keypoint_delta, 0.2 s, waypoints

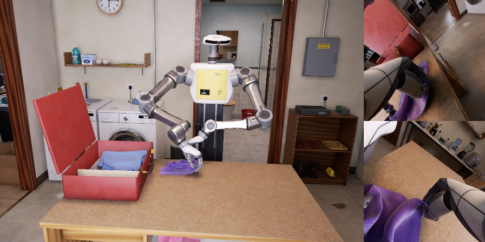R 81 691 1496, 0 100 0, 96 0 -27, 0, tips 18 47 131, 19 65 135, 5 61 134, -11 59 131. L 67 689 1650, -3 99 -14, 100 3 4, 0, tips 19 -50 131, 28 -60 135, 6 -63 136, -12 -56 132. Base. Camera 729, 0 27 96, 100 -1 0

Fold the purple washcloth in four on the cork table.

R501490499501500500501500500t504531483i502476490m500491496r500500500 L502490502500501500500501500t504468481i493522490m500514493r500501499
